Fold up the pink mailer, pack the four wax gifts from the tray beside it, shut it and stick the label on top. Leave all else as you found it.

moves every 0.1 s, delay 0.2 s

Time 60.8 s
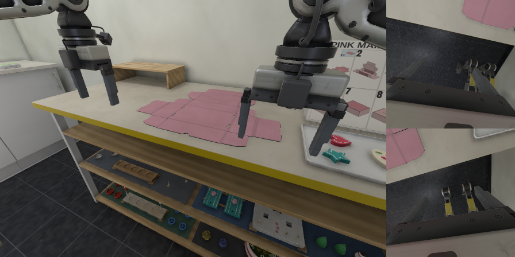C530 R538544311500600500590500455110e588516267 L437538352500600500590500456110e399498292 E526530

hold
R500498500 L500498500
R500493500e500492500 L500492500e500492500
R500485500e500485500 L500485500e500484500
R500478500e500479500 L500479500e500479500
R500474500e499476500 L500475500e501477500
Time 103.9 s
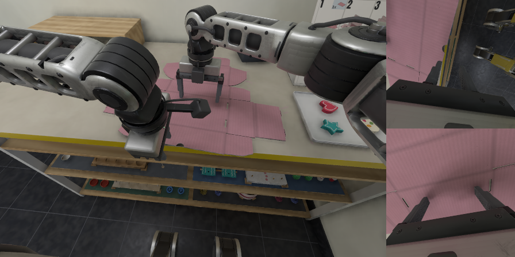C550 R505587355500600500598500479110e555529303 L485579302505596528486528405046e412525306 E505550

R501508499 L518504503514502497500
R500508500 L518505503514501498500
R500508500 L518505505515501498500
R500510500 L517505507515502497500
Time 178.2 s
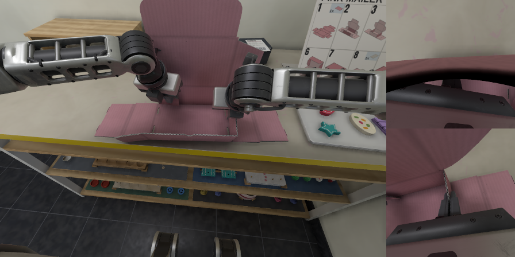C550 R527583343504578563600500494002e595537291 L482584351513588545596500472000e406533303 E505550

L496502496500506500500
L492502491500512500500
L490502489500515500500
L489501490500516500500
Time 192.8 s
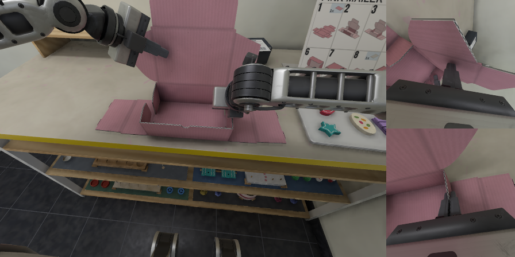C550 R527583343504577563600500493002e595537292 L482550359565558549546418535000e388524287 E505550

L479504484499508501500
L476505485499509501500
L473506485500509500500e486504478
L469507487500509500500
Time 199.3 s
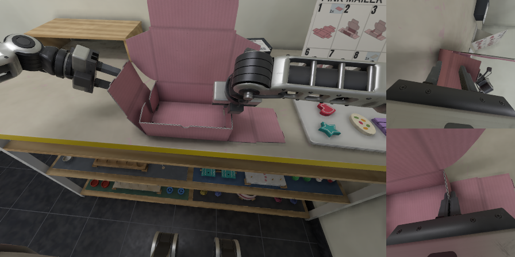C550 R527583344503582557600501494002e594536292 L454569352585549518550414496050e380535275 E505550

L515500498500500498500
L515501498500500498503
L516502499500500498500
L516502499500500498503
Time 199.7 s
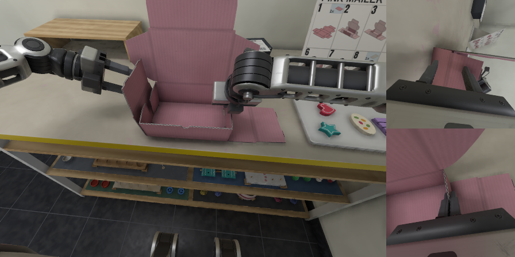C550 R527583344503582557600500494002e594536292 L460569351587546518547412496061e380536276 E505550

L515502499
L515502499
L514502499
L513501499500500502500
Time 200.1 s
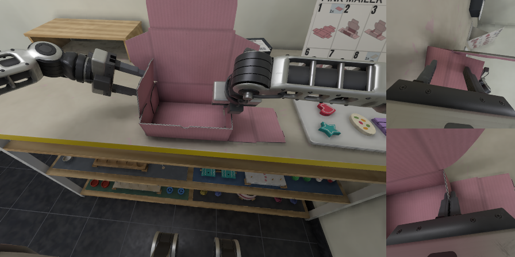C550 R527583344503582557600500494002e594536292 L466570350588544518546411496064e382537279 E505550

L513500499e504494507
L513500499500501503503
L510501499500501506500
L507502500501500508503
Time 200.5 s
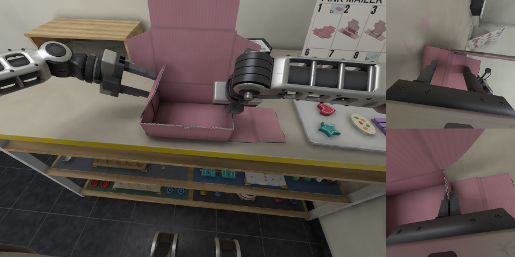C550 R527583344503582557600501494002e594536292 L471570350587547518548412496065e383536281 E505550

L505502501501500509500
L504503501501500510500
L503503500501500511500
L503504500501500511500
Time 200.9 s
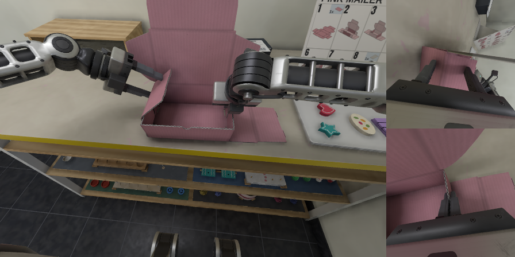C550 R527583344504582557600500494002e594536292 L473571350580557518559419494068e385533284 E505550

L503504500501500512500
L503504500501500511500
L502502500501500507500
L501502500500500503500
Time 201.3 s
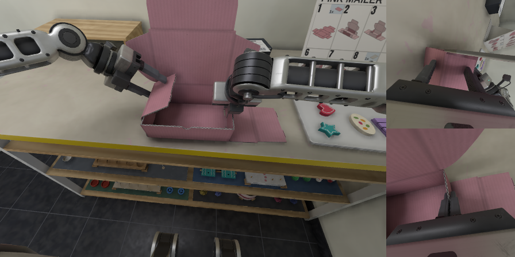C550 R527583344503582557600500494002e594536292 L474572350570569519571430493068e387528286 E505550

hold
hold
R499502499501500500500 L501503500500500505503
R499503498503500500500 L502504500500500510497
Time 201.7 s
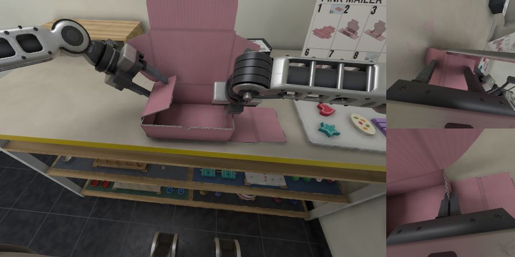C550 R527583344504582557600500494002e594536292 L474572350568570520573432493068e387528287 E505550

R499503498504499500500 L503505499501500511500
R499503498504499500500 L502505499501500512500
R499503499 L501506500501500512500
R499503500 L502505500501500511500
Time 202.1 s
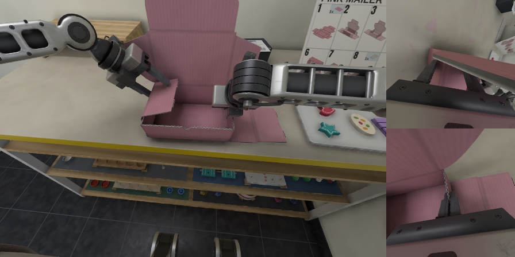C550 R527584343504578562600500493002e595537292 L475574350557579521582443492065e390524290 E505550

L501506500501500511500e511487509
L501506500500500512495
L500506500500500512500
L500506500501500511497
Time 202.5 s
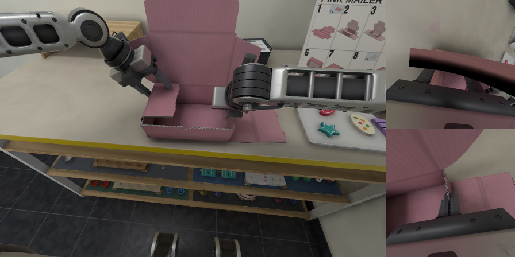C550 R527584343504578562600500493002e595537292 L476575350544587522590457491061e395520294 E505550

L500507500501500511500
L500508500500500512495
L499510500500500512500
L499511500501500512495
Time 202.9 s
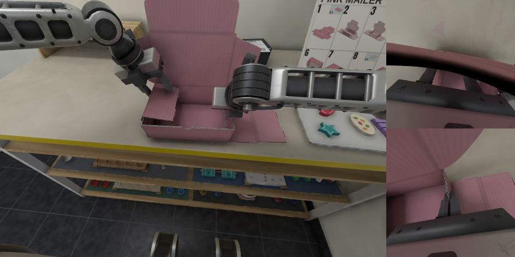C550 R527584343504578562600500493002e595537292 L475577350529593524596472491054e400516297 E505550

L499514501500500513500
L498516501500500514483
L495522501500500514500
L493525501500500514500
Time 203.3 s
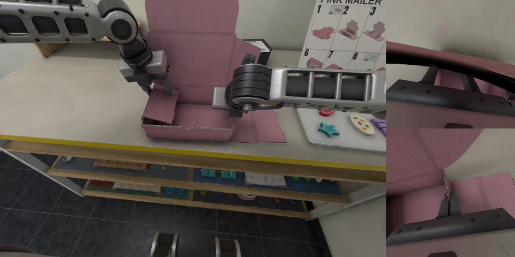C550 R527584344504578562600500493002e595537292 L475577350516595525598486490050e404514300 E505550

L493525501
L493525501499499508500
hold
hold
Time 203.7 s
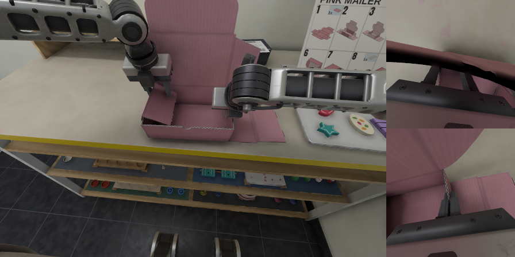C550 R527584344504578563600500494002e594538292 L475578351509596527599494490047e408512302 E505550

hold
hold
hold
L494524501
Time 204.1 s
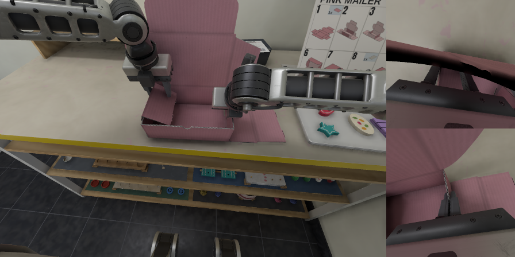C550 R527584344504578563600500494002e594538292 L475578351508596527599495490047e408512302 E505550

hold
hold
hold
hold
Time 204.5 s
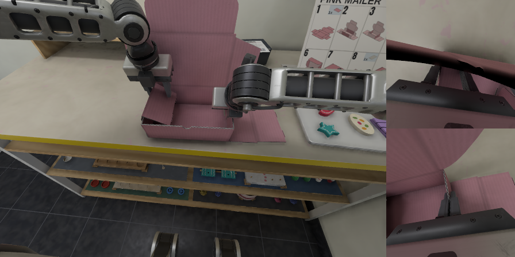C550 R527584344504578563600500494002e594538292 L474578351506596527599496490046e408512303 E505550

hold
hold
hold
hold
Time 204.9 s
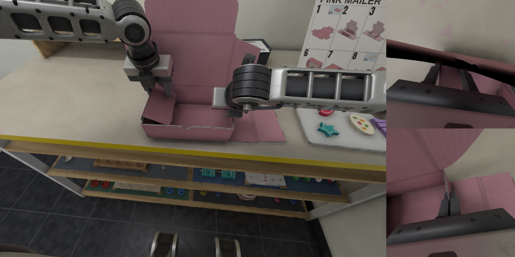C550 R527584344504578563600500494002e594538292 L474578351505596528599497490046e409512303 E505550

hold
hold
hold
hold
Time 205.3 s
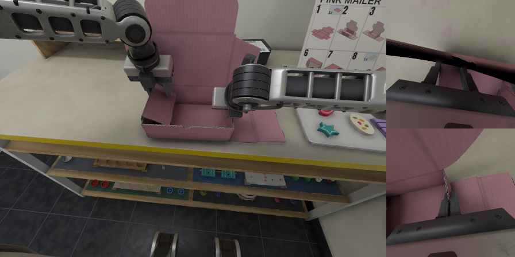C550 R527584344504578563600500494002e594538292 L474578351505596528600498491045e409511303 E505550

hold
hold
hold
hold
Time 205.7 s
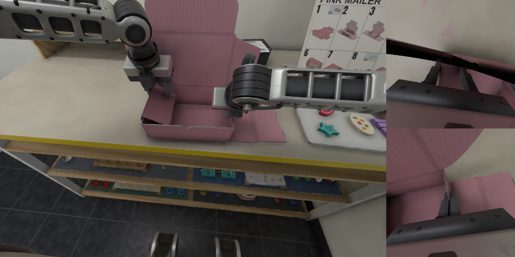C550 R527584344504578563600500494002e594538292 L474578351504596528600498491045e409511303 E505550

hold
L496523500497501502500
hold
hold
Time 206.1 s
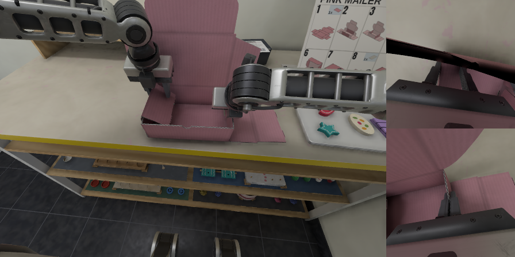C550 R527584344504578563600500494002e594538292 L474578351504596528600499492044e409511303 E505550

hold
hold
hold
L498515500497501500509
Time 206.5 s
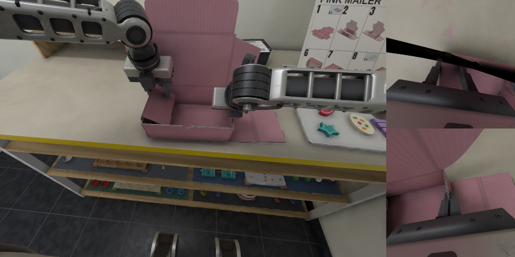C550 R527584344504578563600500494002e594538292 L474578351503596528600499491043e409512303 E505550

L499509500497501499515e500501500
L501503500497501498507
L502494500499501498500
L501495500
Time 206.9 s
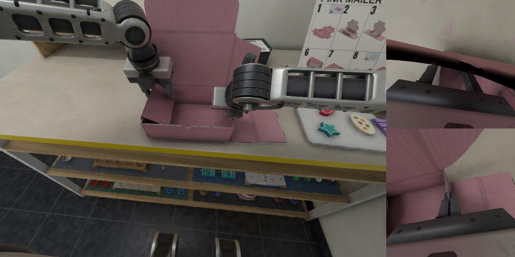C550 R527583343504578562600500494002e595537292 L474578350506596526600496491053e409511302 E505550

hold
hold
hold
L500499501
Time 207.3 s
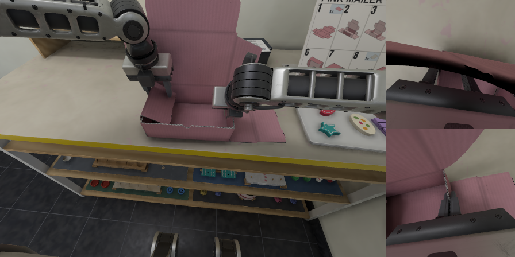C550 R527583343503578562600501493002e595537291 L475577350507596526599495491051e408511301 E505550

hold
hold
hold
hold
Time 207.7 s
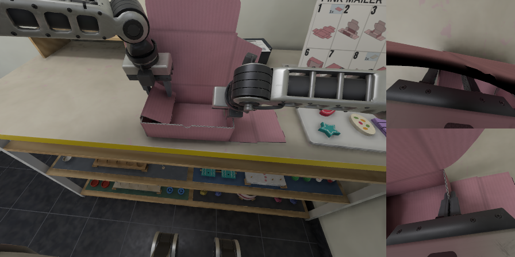C550 R527584343503578562600501493002e595537291 L475577350507596526599496490050e408511301 E505550

hold
R499502501498499499500
R500500501496499499500
R500500502494500500500
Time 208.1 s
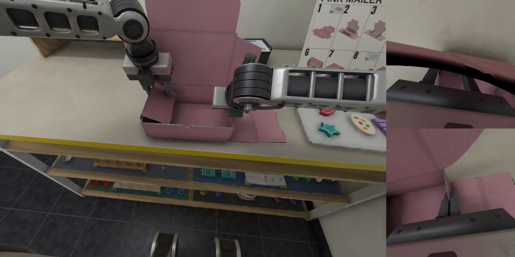C550 R527583343503578562600501494002e595537292 L475577350507596526599496490050e408511302 E505550

R501499502493500500500
R501499502492500500500
R500499502493500501520
R500500501496500501500
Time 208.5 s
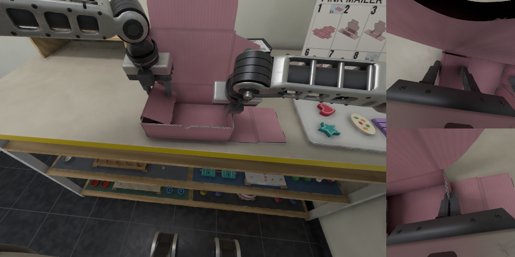C550 R527582344503584554600500494002e594535292 L475577350507596526599496490050e409511301 E505550

R500499501499500500500
hold
R500497499500500500504
R500484492
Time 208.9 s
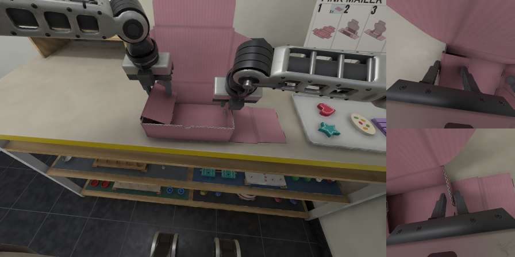C550 R527582344503586551600500494022e593535292 L475577350507596526599495490050e408511301 E505550

R500472486
R500477489499504501500
R500490496497508503500 L500501500
R500498499496513504500
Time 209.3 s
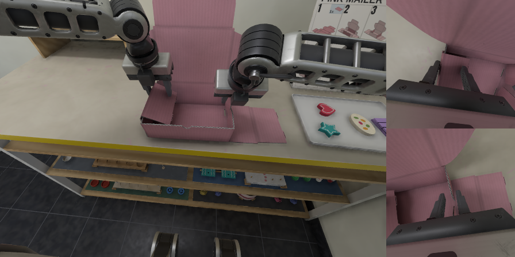C550 R527574340503586550600501492026e594531292 L475577350507596526599495490050e408511301 E505550

R501498498495516505500
R501497497495517506500
R500497497495518506504
R500497497495518506500
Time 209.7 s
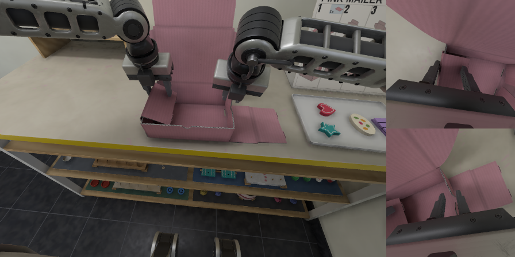C550 R527572339507590543595507470026e592531294 L475577350507596526599496490050e409511301 E505550

R501496497495518506513
R500495496495518506500
R500495496494518506510
R500495497494517506500
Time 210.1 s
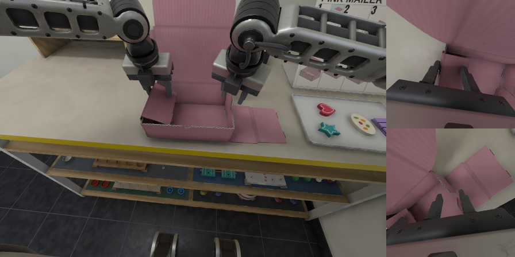C550 R528571338509593535584512447039e590531295 L475577350507596526599496490050e408511301 E505550

R499495498495517506509e497496502
R499495498495518505500
R499495498495518505509e498492501 Le500500500
R500495498495517506500
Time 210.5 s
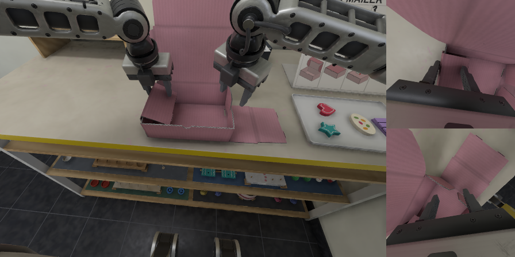C550 R527568336508597524563513424058e588530296 L475577350507596526599496490050e408511301 E505550

R500495498495517506510e501492499
R500499499495518506500
R500501500495518506509
R500504500495517506500
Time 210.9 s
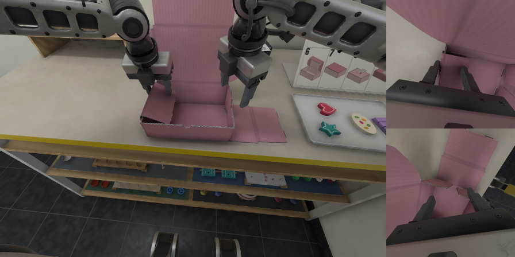C550 R527565335505599515540512409077e587526296 L475576350507596526599495490050e409510301 E505550

R500505500495517506509
R499505499495518506500
R499504499495518506510
R499504499495517506500
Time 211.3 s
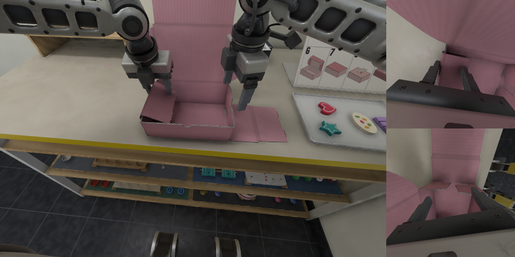C550 R527567335498600507513507401095e588528296 L475576350507596526599496490050e408510301 E505550

R498504499495516506500
R498502499497510504500
R500501500
hold
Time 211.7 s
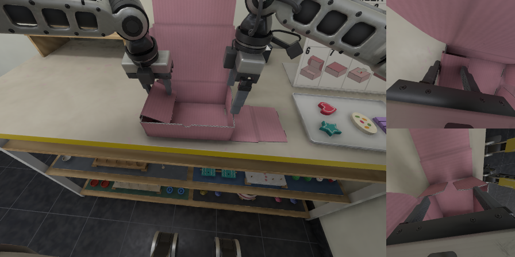C550 R526569335491600501491500400105e589530295 L475576350507596526599496490050e408510301 E505550

hold
hold
R500500500
R500499499
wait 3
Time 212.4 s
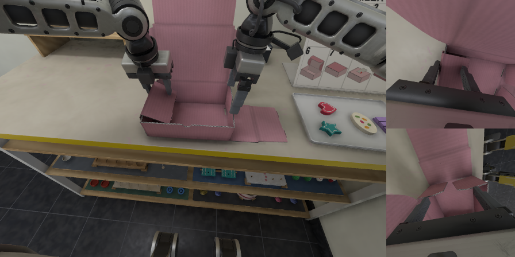C550 R526568334491600501491500400105e589530295 L475576350507596526599496490050e408510301 E505550

R502504500
R503508500500500500496
R502508500
R500505501500500500485
hold
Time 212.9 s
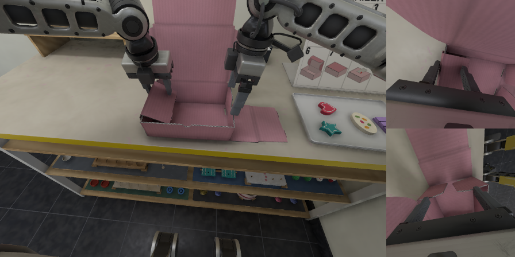C550 R527571334491600501491500400101e590532294 L475576350507596526599496490050e408510301 E505550

R500503500500500500484
R500504500
R500505499499500500488
R500506499
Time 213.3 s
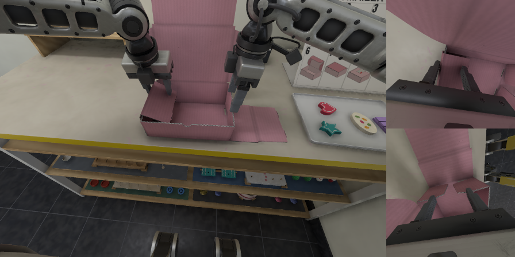C550 R527571335491600501491501400070e590532295 L475576350507596526599496490050e408510301 E505550

R500506500500500500494
hold
R500505500
hold
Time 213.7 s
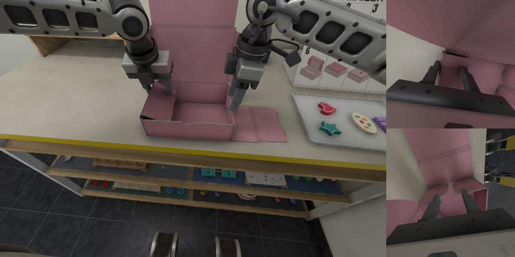C550 R527572335491600501491500400051e590532294 L475576350507596526599496490050e409510301 E505550

R500505500
hold
hold
R500505500499500499496
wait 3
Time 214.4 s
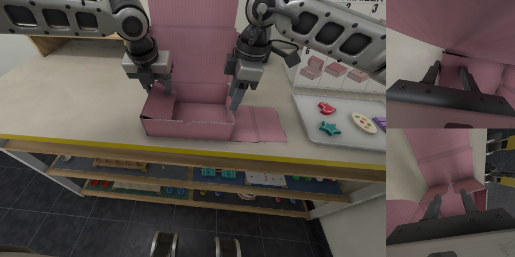C550 R527572335492600501491500400047e590532295 L475576350507596526599496490050e409510301 E505550

R500504500499500500495
hold
R499504500500500500495
hold
hold
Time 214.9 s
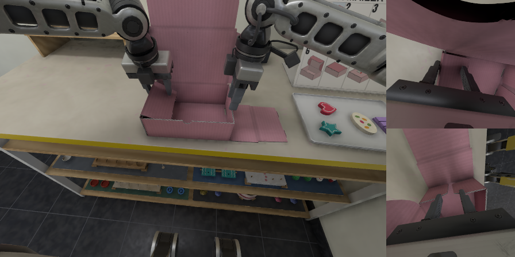C550 R527573334492600501491500400036e590533295 L475576350507596526599496490050e409510301 E505550

hold
L501505499500499500500
L501509499499499501500
L501508499
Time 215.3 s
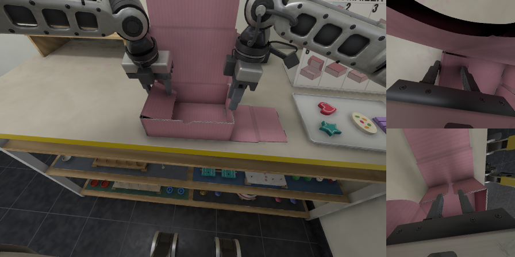C550 R527573335491600501491500400036e590533295 L475576350507596526599495491050e409510301 E505550

hold
hold
hold
L498505500500500501490
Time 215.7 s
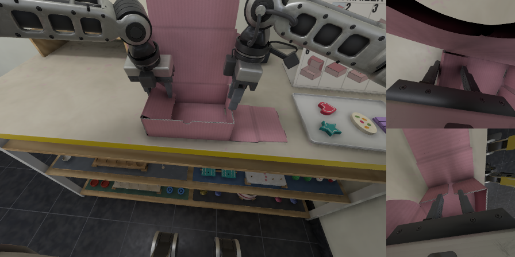C550 R527573334491600501491500400036e590533295 L475578349506597525600496491050e409511302 E505550

L496509500500500502490
L498508499
L499504500500500501500
hold
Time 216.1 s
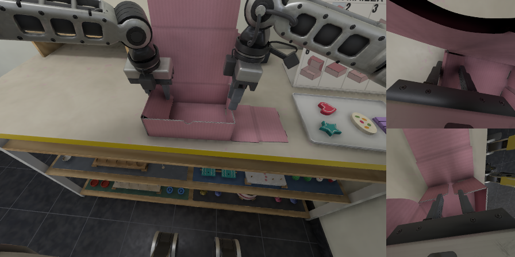C550 R527573334491600501491500400036e590533295 L474580349504597526600498491040e409512302 E505550

hold
L500501501500500500505
hold
L500501500500500500497
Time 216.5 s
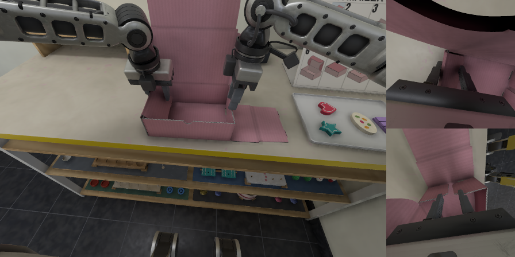C550 R527573334491600501491500400036e590533295 L474581349504597526600498491045e409512302 E505550

hold
L500500500500500500497
L500501500500500501490
L498504501
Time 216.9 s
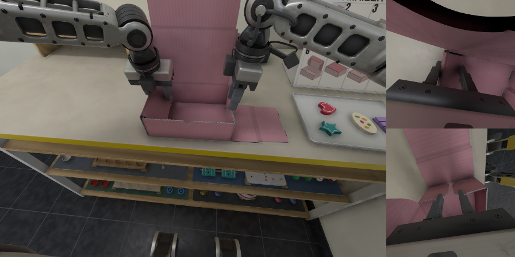C550 R527573334491600501491500400036e590533295 L474581349504597526600498491040e409512302 E505550

L497506501500500502500
L497506500
hold
hold
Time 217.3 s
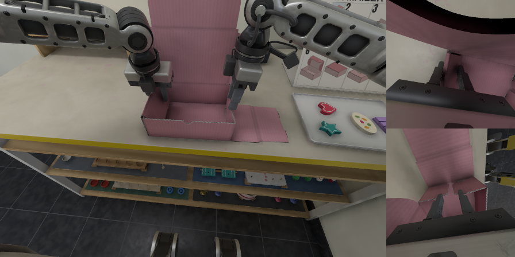C550 R527573334491600501491500400036e590533295 L473582349502597526600500491033e410512303 E505550

hold
L497503501500500500489
L495504501
L497504501
hold
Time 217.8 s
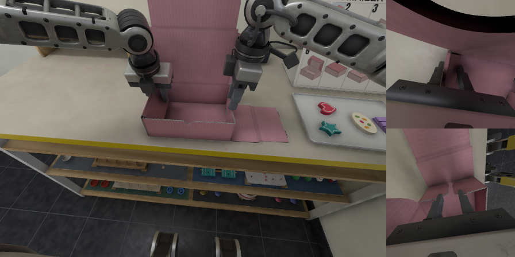C550 R527573334491600501491500400036e590533295 L472583349502597526600500492023e409512302 E505550

hold
hold
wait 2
L498500501500500500492
L496499501500500500478
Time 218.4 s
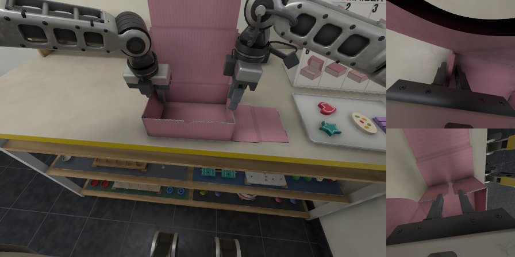C550 R527573334491600501491500400036e590533295 L472584349502597526600500491022e409513302 E505550

L495499501
hold
L498500501
hold
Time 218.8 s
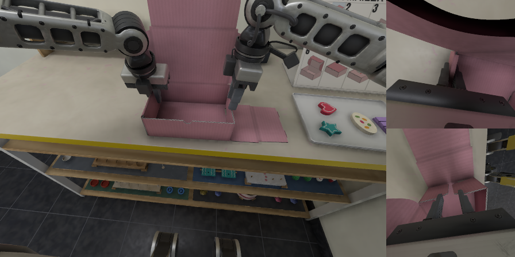C550 R527573334491600501491500400036e590533295 L470583350502597526600500492009e407513302 E505550

hold
hold
hold
hold
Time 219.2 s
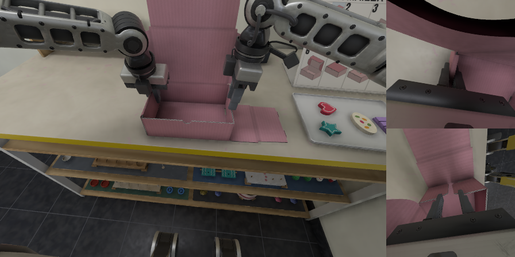C550 R527573334491600501491500400036e590533295 L470584350502597526600500492008e407513302 E505550

hold
hold
L500499500500500500508
L500500500
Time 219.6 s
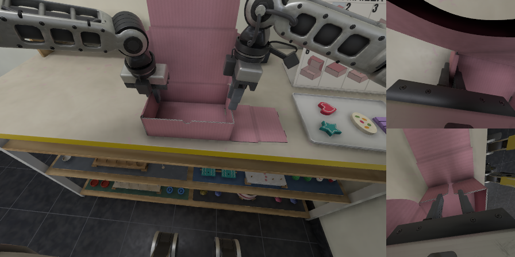C550 R527573334491600501491500400036e590533295 L470584350502597526600501492008e408513302 E505550

L500504500502500499500
L499508500505500499500
L499512500506500500500
L500515500505500500500
